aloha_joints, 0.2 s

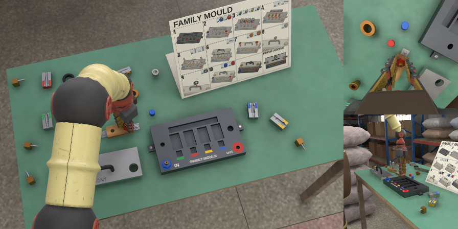R joints 39 29 35 88 1 27 41, 465 -353 39, 0 0 -100, -99 -15 0, 23. Torso joints 284. Base. Camera -99 -149 1433, 33 -23 -91, -56 -83 1
[0.685, 0.512, 0.617, 1.538, 0.009, 0.468, 0.722, 0.17, 0.284, 0.000, 0.000, 0.000]

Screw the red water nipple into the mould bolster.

[0.693, 0.470, 0.604, 1.561, 0.009, 0.502, 0.688, 0.11, 0.284, 0.000, 0.000, 0.000]
